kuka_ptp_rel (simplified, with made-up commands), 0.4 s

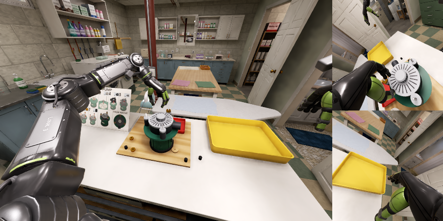R joints 119 43 -93 84 -96 81 -138, 578 -238 1209, -1 0 -100, 100 -4 -1, 96, tips 15 -12 123, 21 106 124, 4 106 125, -13 107 122, -28 104 102. L joints 112 53 -100 65 132 -85 -62, 528 315 1135, -1 0 -100, -24 97 0, 37, tips 15 -21 124, 24 -72 126, 6 -73 125, -10 -40 66, -22 -39 60. Torso joints 434. Base. Camera 102 42 1423, 74 39 -55, 47 -88 0

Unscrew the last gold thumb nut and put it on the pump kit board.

R: PTP_REL {A1 0.15, A2 0.16, A3 0.04, A4 0.39, A5 -0.01, A6 0.12, A7 0.21}
L: PTP_REL {A1 -5.89, A2 -14.35, A3 2.69, A4 -20.61, A5 1.00, A6 -7.13, A7 -13.60}
L: GRIP(36.9)
